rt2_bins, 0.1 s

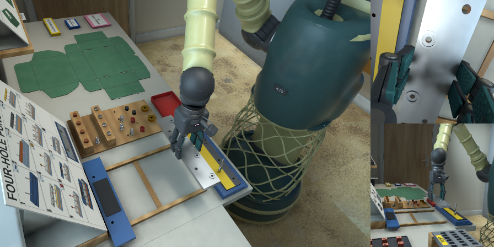R 694 -34 117, 1 0 -100, 97 -26 1, 56. Base. Camera 1132 301 756, -55 -45 -70, -70 71 11

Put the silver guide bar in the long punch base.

0 112 132 132 128 128 128 159 128 128 128
